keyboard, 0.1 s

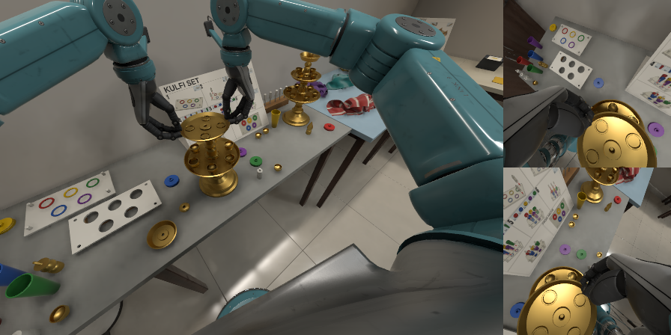R -73 261 408, -57 78 -25, 72 62 31, 0, tips 17 54 119, 24 65 125, 6 65 124. L -182 261 361, 57 78 25, 71 -62 33, 0, tips 17 -56 117, 24 -64 125, 7 -65 124. Base. Head -24 50. Camera 530, 0 76 65, 100 0 0

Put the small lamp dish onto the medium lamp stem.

-
